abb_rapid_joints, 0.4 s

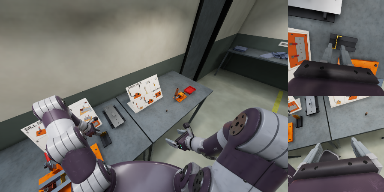R joints 35 -16 41 145 98 41 15, 294 -175 1111, 55 41 -73, 59 -81 -1, 94. L joints 44 49 11 105 52 27 34, 382 392 946, 22 -28 -93, -79 -61 -1, 26. Torso joints 830. Base. Camera 24 4 1711, 73 2 -69, 3 -100 0
T_ROB_R: MoveAbsJ [34.9,-15.5,40.6,145.3,98.0,40.7,14.6], vmax, fine, tool0;
T_ROB_R: g_MoveTo 94.0;
T_ROB_L: MoveAbsJ [44.3,48.9,10.9,105.0,52.1,26.8,33.9], vmax, fine, tool0;
T_ROB_L: g_MoveTo 26.3;
Set_torso [830.2];
Set_base [0.0,0.0,0.0];

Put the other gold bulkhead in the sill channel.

T_ROB_R: MoveAbsJ [34.9,-15.5,40.6,145.3,98.0,40.8,14.6], vmax, fine, tool0;
T_ROB_L: MoveAbsJ [41.9,53.9,14.3,100.1,59.6,24.5,28.1], vmax, fine, tool0;
Set_base [-0.1,0.0,0.0];
